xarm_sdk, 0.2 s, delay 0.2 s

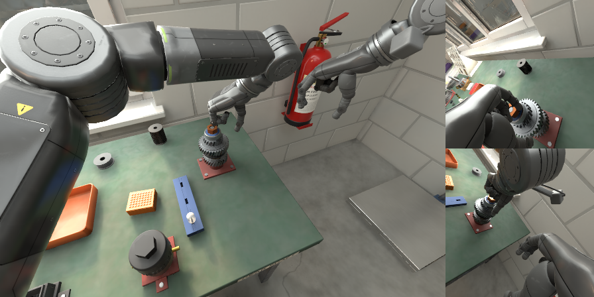R 603 -138 232, 0 0 -100, 54 84 0, 63, tips 15 7 124, 24 86 126, 6 86 126, -10 40 66, -21 39 59. L 593 85 165, 0 0 -100, -13 -99 0, 30, tips 15 -17 125, 18 -80 126, 6 -43 74, -10 -40 66, -21 -39 60. Base. Head 10 32. Camera 201 15 477, 69 15 -71, 17 -98 -4
right.set_servo_cartesian([603.1, -137.7, 232.4, 179.9, 0.0, 147.4])
right.set_gripper_position(560)
right.move_thumb(14.7, 7.4, 124.4)
right.move_index(24.0, 85.6, 125.6)
right.move_middle(6.1, 85.8, 125.6)
right.move_ring(-9.9, 40.0, 65.9)
right.move_little(-21.4, 38.7, 59.3)
left.set_servo_cartesian([593.0, 84.9, 165.5, -179.8, 0.1, -7.7])
left.set_gripper_position(263)
left.move_thumb(14.8, -17.2, 124.5)
left.move_index(17.5, -80.5, 125.8)
left.move_middle(6.4, -43.4, 73.8)
left.move_ring(-9.8, -40.0, 66.3)
left.move_little(-21.0, -39.3, 59.5)
base.move(0.0, 0.0, 0.0)
head.move(10.0, 32.0)

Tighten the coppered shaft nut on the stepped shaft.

right.set_servo_cartesian([600.9, -138.3, 234.0, 179.8, 0.0, 147.4])
right.set_gripper_position(562)
right.move_thumb(14.8, 7.5, 124.4)
right.move_index(23.9, 85.8, 125.6)
right.move_middle(6.6, 85.8, 125.7)
right.move_ring(-10.1, 40.0, 65.4)
right.move_little(-20.7, 38.6, 59.1)
left.set_servo_cartesian([561.1, 89.6, 166.8, -179.8, 0.4, -7.5])
left.set_gripper_position(227)
left.move_thumb(14.7, -17.3, 124.5)
left.move_index(14.3, -72.1, 124.8)
left.move_middle(6.3, -43.6, 73.6)
left.move_little(-21.6, -39.3, 59.0)
base.move(-0.1, -0.2, 0.0)
